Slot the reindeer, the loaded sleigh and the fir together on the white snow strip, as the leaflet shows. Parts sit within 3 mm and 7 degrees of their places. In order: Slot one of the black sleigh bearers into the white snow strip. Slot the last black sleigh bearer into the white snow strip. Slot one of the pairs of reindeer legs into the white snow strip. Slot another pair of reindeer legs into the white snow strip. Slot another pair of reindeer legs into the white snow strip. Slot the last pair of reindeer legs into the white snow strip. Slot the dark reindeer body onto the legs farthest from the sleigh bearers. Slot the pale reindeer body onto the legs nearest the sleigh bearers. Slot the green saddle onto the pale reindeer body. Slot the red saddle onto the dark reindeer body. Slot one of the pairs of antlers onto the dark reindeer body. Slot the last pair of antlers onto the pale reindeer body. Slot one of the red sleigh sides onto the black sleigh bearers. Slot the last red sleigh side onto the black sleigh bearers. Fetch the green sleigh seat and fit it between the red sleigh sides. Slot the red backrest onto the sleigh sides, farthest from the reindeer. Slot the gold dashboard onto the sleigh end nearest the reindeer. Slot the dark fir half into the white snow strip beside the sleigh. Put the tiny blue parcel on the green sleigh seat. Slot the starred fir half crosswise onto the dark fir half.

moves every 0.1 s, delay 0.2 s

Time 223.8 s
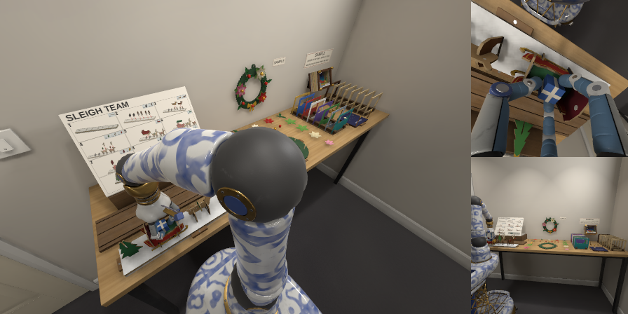C543 R444635315498600497419496442033t500478646i523512647m477512646e508536279 E462542

R501493500i500501500
R501488500
R500483500
R499482500
R500488500
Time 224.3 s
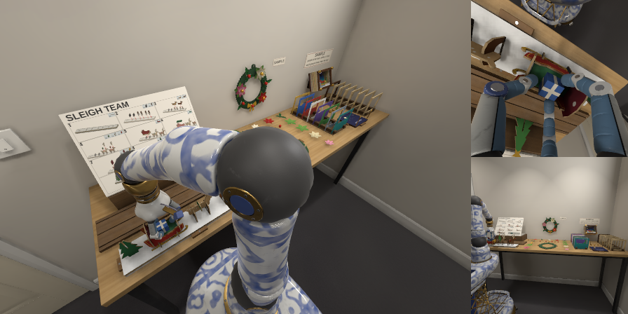C543 R445633315497600497419496442042t500471647i525514647m474514646e510535279 E462542

hold
hold
hold
R499496502500502500500t500506500i495497500m505498500
R496492505500506500500t500512500i490494500m510495500
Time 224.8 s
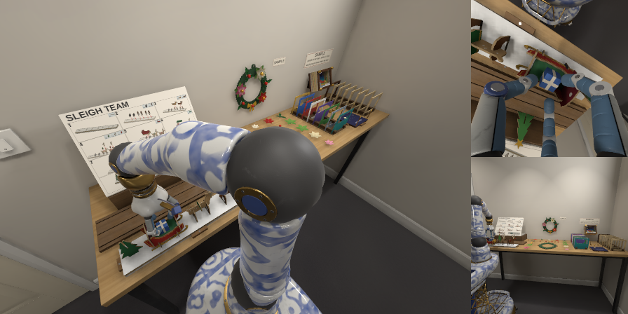C543 R445628315498600497419496442042t500471647i525514647m474514646e512535279 E462542

R491489510500511500500t500512500i490494500m510494500
R486488515500516499500t500504498i495497498m505497498
R483490519500521499500t500513494i484491492m516491492
R481491521500525500500t500501500i499500500m501499500
R481493521500527500500t500509497i490494495m510495496
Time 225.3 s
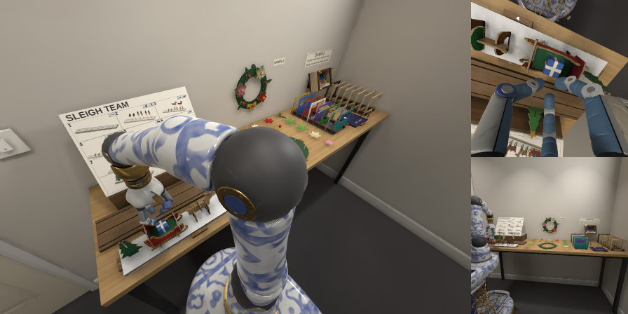C543 R440623320498600497409497458019t500483646i515509646m484509646e508536280 E462542

R481494520500528500500t500513493i484491489m516491490e472505501
R482496520500528499500t500499501i501500501m499501501
R483496519501528499500t500492504i508505505m493504505
R483497520501528500500
R482497520500528500500m495503503
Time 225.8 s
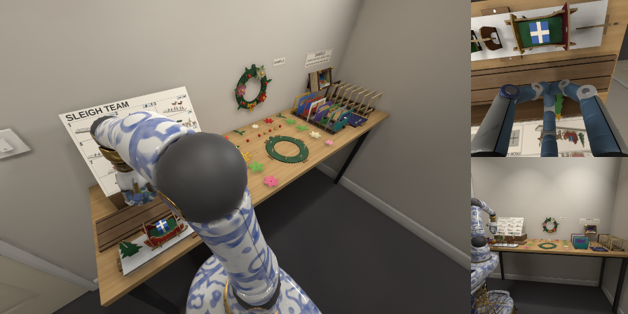C543 R430620331498600498400498506002t500490644i507504642m492504643e494538281 E462542

R482498520500528500500
R481499521500528500500
R480500521501528499500
R479502522501527499500
R479505522500524500500
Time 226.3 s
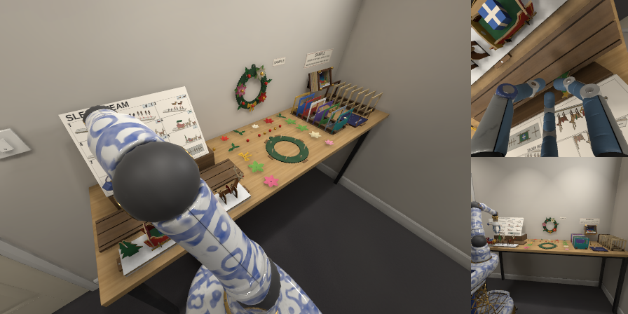C543 R421618341499600499416500555016t500484647i514508646m486508647e479543283 E462542

R481509522500522500500
R487515515501514500500e480515506
R495519506501507501500e489508500
R499516500
R501511500
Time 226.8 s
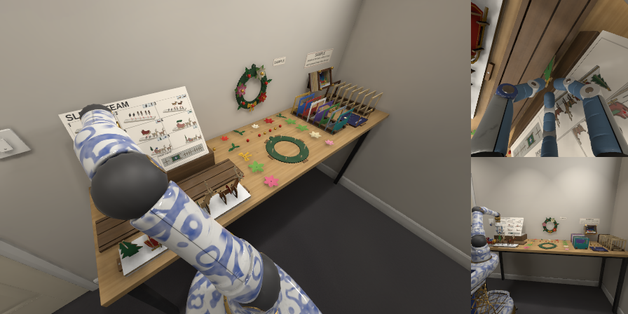C543 R412623351500600500441500581016t500484647i514508646m486508647e464552289 E462542

R500505500
R500502500
hold
hold
R501500500t500503500i499499500m503499500
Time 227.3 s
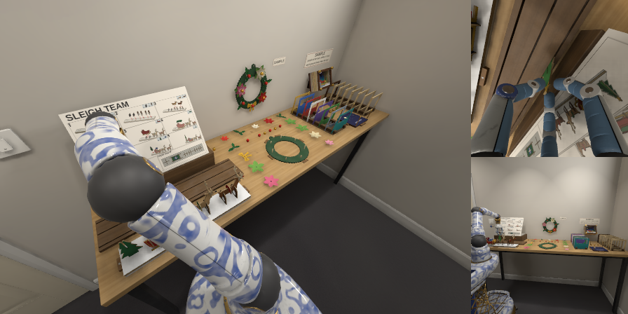C543 R412628351499600500442500582016t500484647i514508646m486508647e463553288 E462542

R501501501t500505500i497498500m505498500
R501501501t500505500m505497500
Rt500505500i496498500m505497500
Rt500505500i496498500m505497500
Rt500499500i496498500m501499499
Rt500502499i498499499m503497498
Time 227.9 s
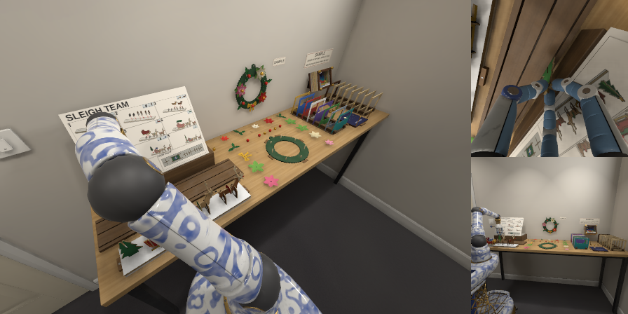C543 R412628351499600500442499581007t500489647i511506646m491506647e463553288 E462542

R500499500t500506496i495496496m507495495
R500495500t500510495i492495494m510493494
R501489499500499500500t500510495i492494495m510493494
R501481496500497500500
R502475492500493499500
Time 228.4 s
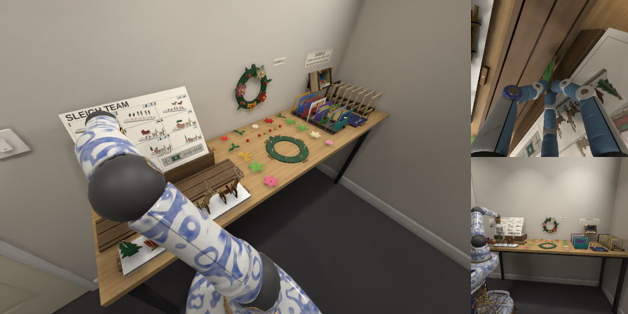C543 R412626351499600500442500581002t500490646i508505645m494505646e463553288 E462542

R503473482500485499500i494494496
R505475473499478499500
R506477468499473499500m507492495
R506480469499472499500
R505483470500471499500
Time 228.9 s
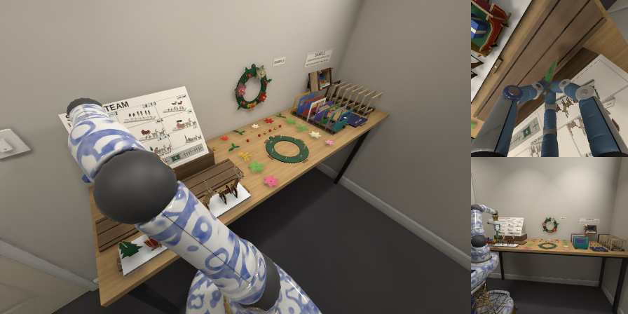C543 R414614342500600500423500564001t500491646i508505645m494505646e470548285 E462542

R505484470500471499500
R505485470499470499500
R505486471499471499500
R506486471499471499500
R506486470500471499500i495493496m507492495
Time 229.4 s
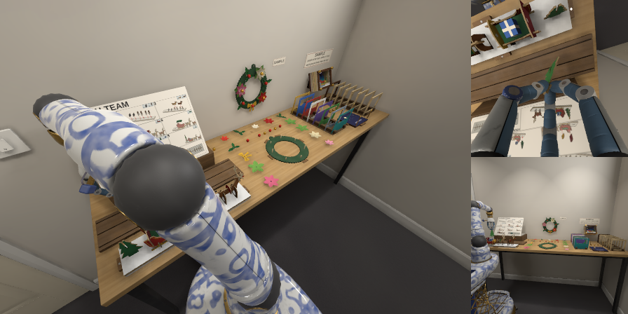C543 R417606327502600500401502516001t500490646i508505645m494505646e481542280 E462542

R505488469499471499500
R505488468499472498500
R505489468500475498500
R506491468500477499500
R505496471499481500500m506492495
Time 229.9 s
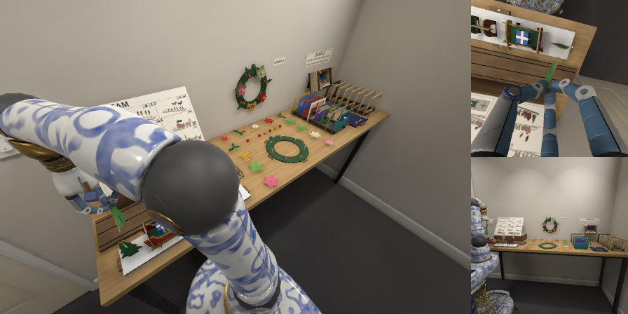C543 R419599310503600501406503465001t500490646i508504645m494504646e491538277 E462542

R504501477499487500500
R502505486499493499500
R501507494500497499500
R500505500500499500500
hold
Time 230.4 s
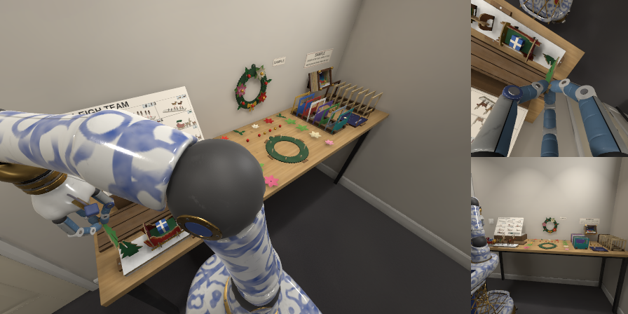C543 R421599299504600501418504442001t500490647i508504645m494504646e498537276 E462542

R500500500499500500500t500510495m505491496
R500500500
hold
hold
Ri496494496
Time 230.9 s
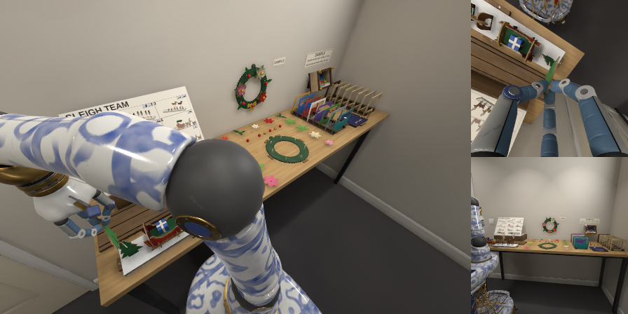C543 R421600298504600501419504442001t500490647i508504645m493504646e497537276 E462542

R500500500503499500500
R500502499508496501500
R500503498509495501500
R500503499i497494497
R500504501
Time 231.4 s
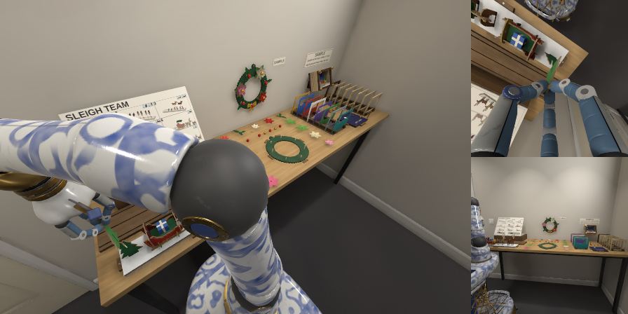C543 R421600298503600508421507439001t500490647i508504645m493504646e498537276 E462542

R500505500
R501509500
R500515500
R500521500
R499522500
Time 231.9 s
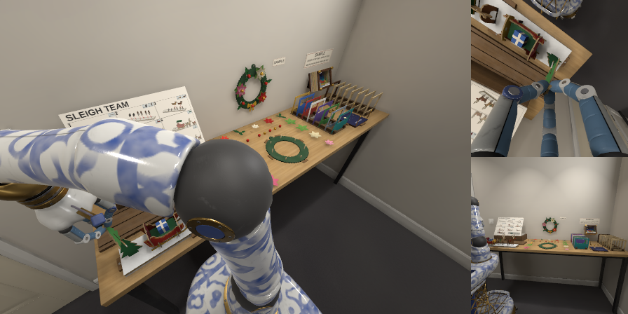C543 R421603299502599511422509439001t500490646i508504645m494504646e499537276 E462542

R501517500
R501513500t500511494i497494498
R500509500
R500506500
R500505500
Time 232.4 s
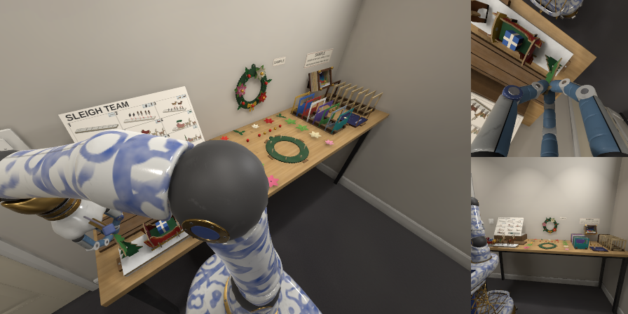C543 R422613299503599511422509439001t500490647i508504645m494504646e498537275 E462542

R500504500t500508496i499496499m502495497
R500503500
hold
Rt500509495
R500500500
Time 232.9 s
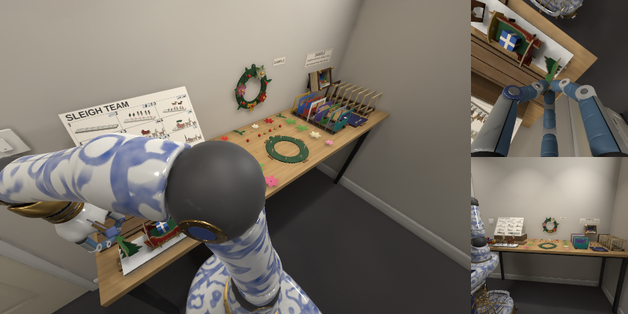C543 R422615299503599511422509439002t500490647i509504646m493504646e498537275 E462542

hold
R500502500
R500504500500499499500
R500508500500498499500
R500511500500497499500
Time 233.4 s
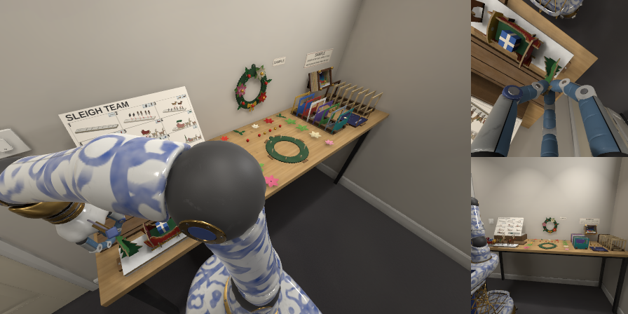C543 R421616299503599511422509438002t500490646i509504646m493504646e498537275 E462542

R501512500500497499500
R500512500500498499500
R500512500500498499500
R500510500
R500507500
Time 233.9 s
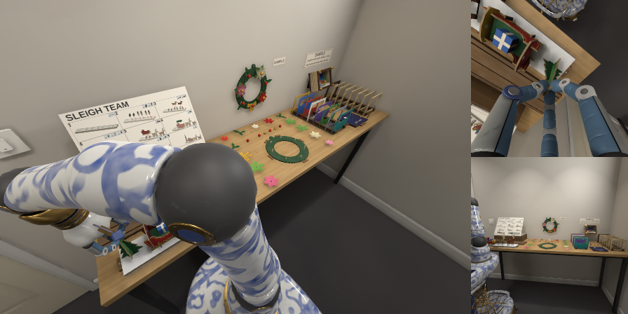C543 R422622299505599511425510435002t500490646i509504646m493504646e495537275 E462542

R500505500
R500503500
hold
hold
R500501501t500506497i498497498m502496498
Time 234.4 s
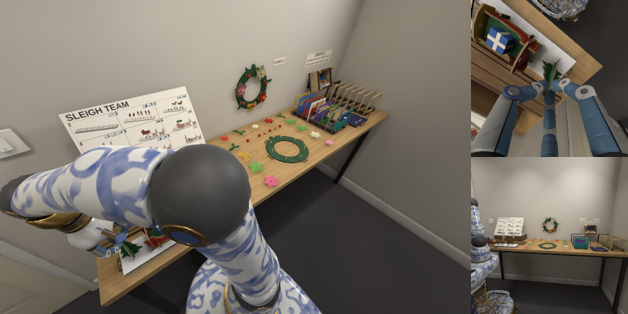C543 R422625298505599511425511434002t500490646i509504646m493504646e494538275 E462542

Rt500502499i499499499m501499499
Rt500499500i501500500m499500500
R500500500t500499500i502500500m499501500
Rt500498500i502501500m498501500
Rt500498500i503501500m497501500
R500499500t500494500i505503500m494503500
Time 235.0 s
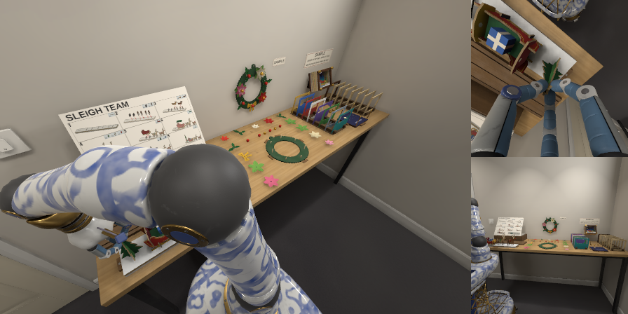C543 R422625299505599511425511434005t500489647i509505646m492505646e494538275 E462542

R500498500t500488500i510506501m489506501
R500495500t500484500i514508501m485508501
R500490500t500483500i517510501m483509501
R501482500t500485500i515509500m485508500
R503475501500501500500m490506500
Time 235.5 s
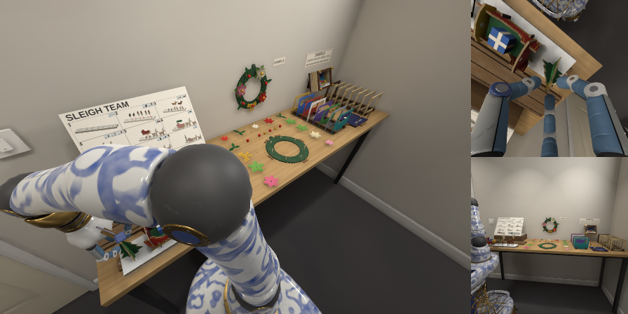C543 R421623299505599511425511434032t500474647i521512646m480512647e494537275 E462542

R510469506500505502500i505503500
R519466511500510503500
R530467517500515505500
R538470521500519506500
R542474524500521506500e549500512
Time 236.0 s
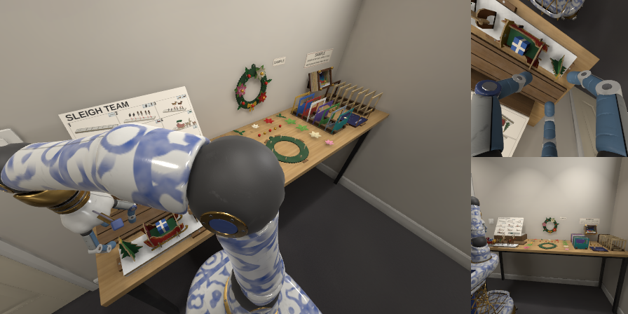C543 R427609302502599510419508442059t500462647i533519646m468519647e502536276 E462542

R543478524500521506500e548503512
R542481525500520506500
R542482525500518505500
R535486522500514504500
R529490518500511503500
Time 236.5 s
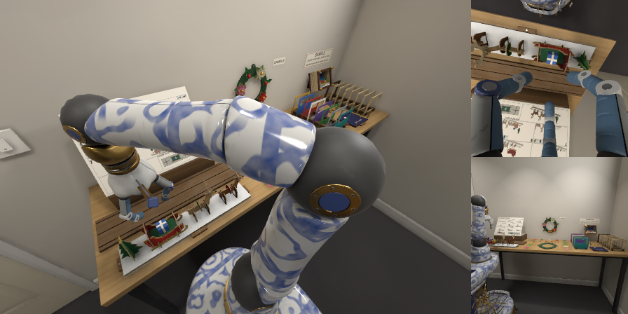C543 R448597314493599511403496475059t500462647i533519646m468519647e527537281 E462542

R521494513501507501500
R514496509501504500500
R506498505500502500500
hold
hold
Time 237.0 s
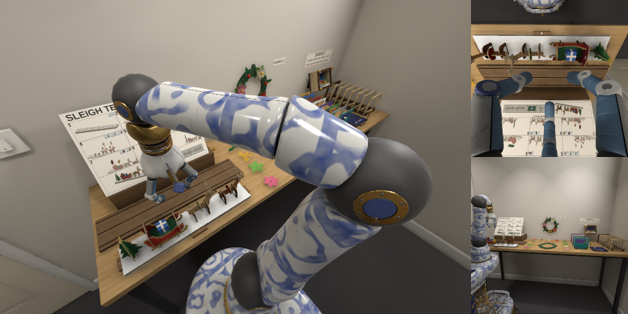C543 R460593322491599512401492489059t500462647i533519646m468519647e540540281 E462542

hold
hold
hold
hold
hold
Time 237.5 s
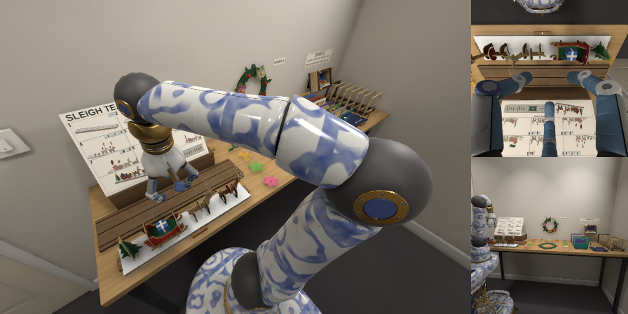C543 R460593322491599512401492490059t500462647i533519646m468519647e540540281 E462542

hold
hold
hold
hold
hold
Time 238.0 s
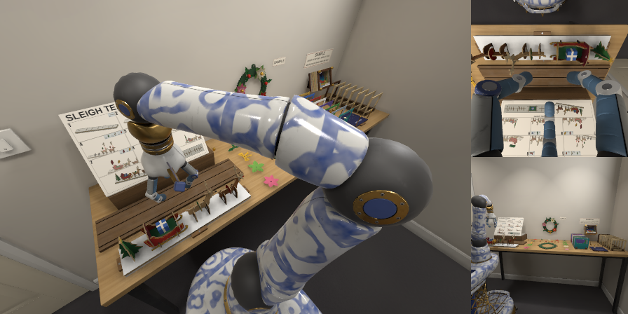C543 R460593322491599512401492490059t500462647i533519646m468519647e540540281 E462542

done
